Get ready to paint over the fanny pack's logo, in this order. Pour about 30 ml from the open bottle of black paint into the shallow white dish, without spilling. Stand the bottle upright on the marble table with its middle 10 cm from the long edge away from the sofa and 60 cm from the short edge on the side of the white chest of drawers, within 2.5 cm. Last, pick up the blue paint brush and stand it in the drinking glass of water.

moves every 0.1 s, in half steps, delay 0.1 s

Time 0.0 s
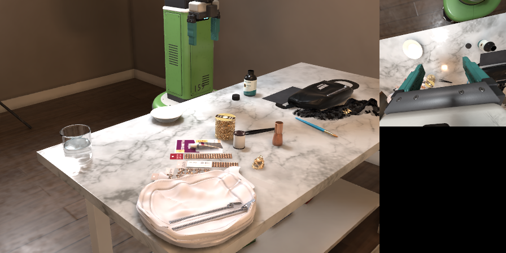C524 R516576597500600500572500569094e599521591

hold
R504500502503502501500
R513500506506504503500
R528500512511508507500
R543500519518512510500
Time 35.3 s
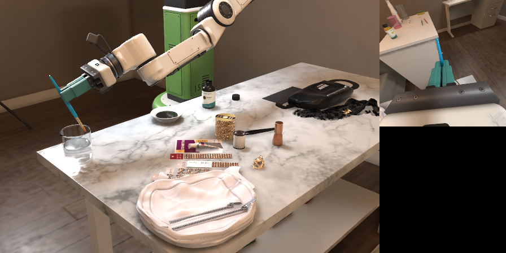C524 R425589494423537448444500583007e526555584

R500542500e500542500
R500540500e500542500
R500538500e502542499
R500540500e502542499
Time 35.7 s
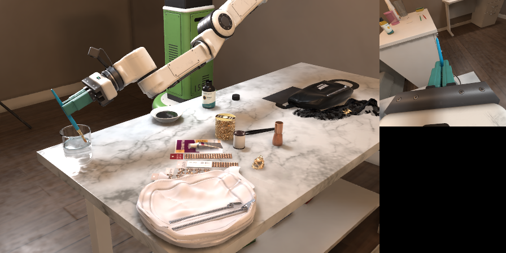C524 R425597494423537448444500583007e526563584

R500534500e507544496
R500524500e509536495
Re505518497
hold
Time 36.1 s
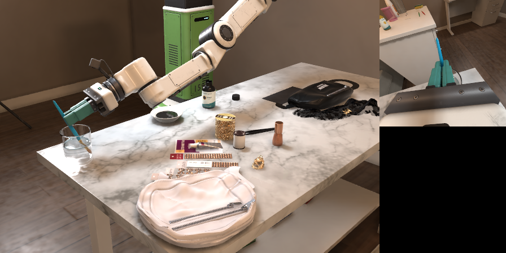C524 R425603494423537448444500583007e527571583

hold
hold
hold
hold
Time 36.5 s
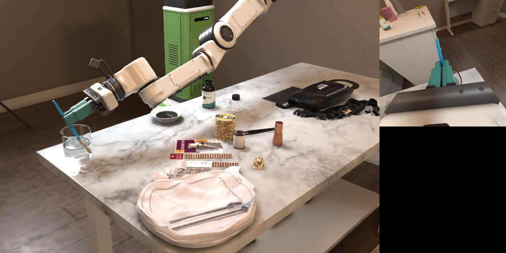C524 R425603494423537448444500583007e527570583

R500500500500500500523
hold
R500500500
hold
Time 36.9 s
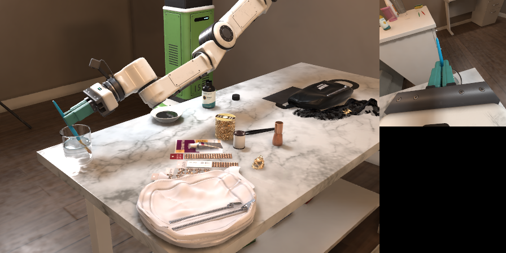C524 R425603494423537448444500583016e527570583

hold
hold
R504494502500500500510
R516488511
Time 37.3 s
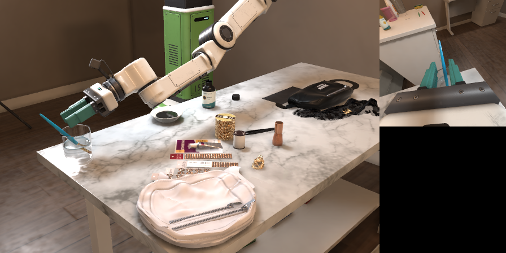C524 R425602494423537448444500583039e528571583

R530482520500500500525
R542472529
R551458535e596536478
R557448538500500500528e581550496
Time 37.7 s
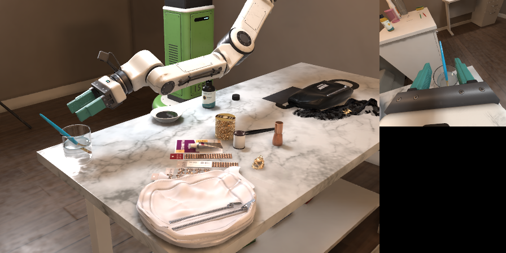C524 R433596499423537448444500583064e546577577

R557440538e559558514
R551440532500500500521e534550519
R536454523e514536520
R521474513e504522514
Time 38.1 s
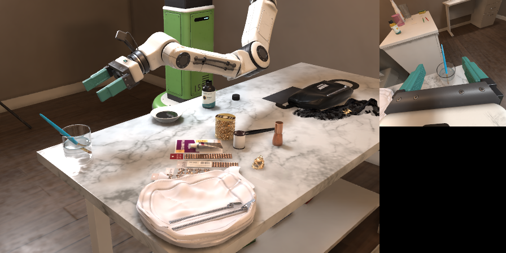C524 R443585506423536448444500583094e555587580

R510488506e500510507
Re498502501
hold
hold
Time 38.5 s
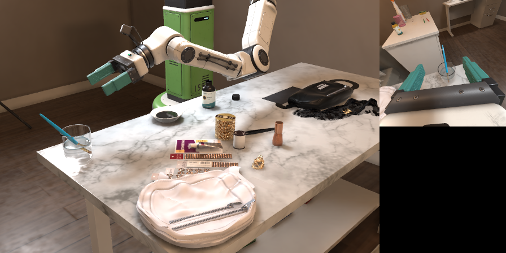C524 R444584507423537448444500583094e555589581

hold
hold
R498500501
hold
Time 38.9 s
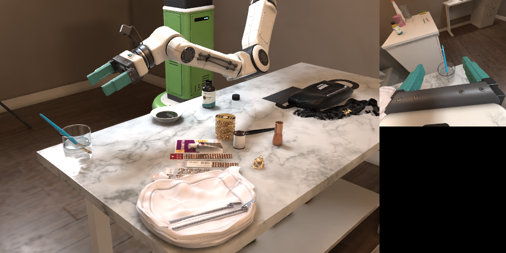C524 R444584507423536448444500583094e555589581

R498500501
hold
hold
hold
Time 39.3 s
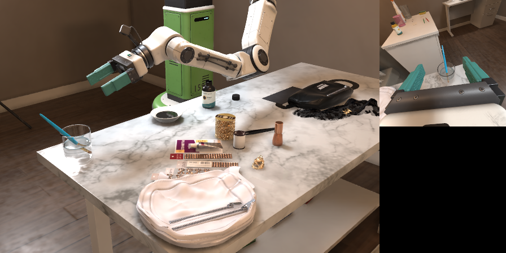C524 R444584507423536448444500583094e555589581

hold
hold
hold
hold
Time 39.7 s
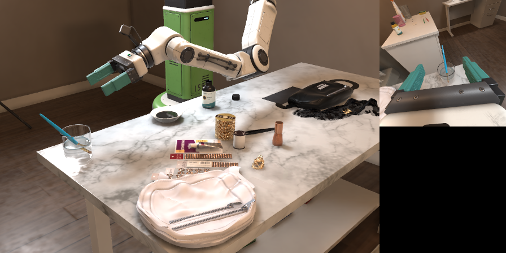C524 R444584507423536448444500583094e555589581

hold
hold
hold
hold
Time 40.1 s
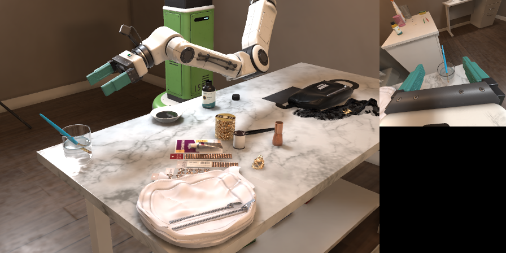C524 R444584507423536448444500583094e555589581

hold
hold
hold
hold
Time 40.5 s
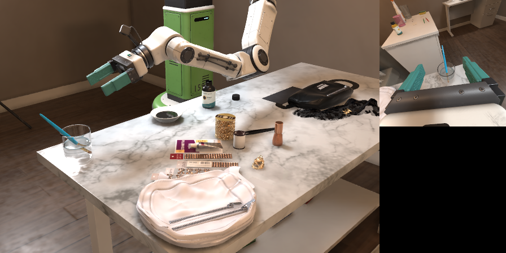C524 R444584507423536448444500583094e555589581

done
